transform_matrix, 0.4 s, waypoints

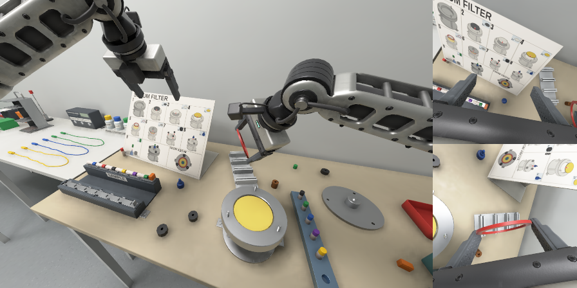R 476 62 198, 44 42 -79, 62 50 61, 89. L 461 312 315, 56 12 -82, 18 -98 -2, 97. Base. Head 19 32. Camera 125 29 405, 81 27 -52, 32 -95 0
right matrix: -0.653 0.620 0.435 0.476 0.756 0.499 0.423 0.062 0.045 0.605 -0.795 0.198; gripper: 0.089
left matrix: 0.811 0.181 0.556 0.461 0.136 -0.983 0.122 0.312 0.569 -0.024 -0.822 0.315; gripper: 0.097
base: 0.000 0.000 0.000
head: 0.326 0.551

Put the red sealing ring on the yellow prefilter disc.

right matrix: -0.917 -0.073 0.392 0.420 0.148 0.851 0.504 0.044 -0.370 0.520 -0.770 0.194; gripper: 0.086
left matrix: 0.811 0.180 0.557 0.461 0.135 -0.983 0.122 0.312 0.570 -0.024 -0.821 0.315
